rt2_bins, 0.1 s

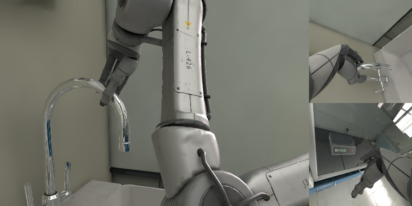R 454 -237 1263, 0 0 -100, 100 0 0, 104, tips 9 -10 133, 25 112 135, 7 113 135, -11 113 131. L 400 638 1180, 28 38 -88, -88 46 -9, 40, tips 14 -23 134, 25 -79 136, 6 -79 135, -11 -81 132. Camera -224 847 1267, 88 -45 -15, -45 -89 0

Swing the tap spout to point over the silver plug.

0 128 128 128 128 128 128 0 128 128 128 128 128 128 128 128 128 128 128 128 126 130 128 128 128 128 158 128 128 128 128 128 128 128 128 128 128 128 128
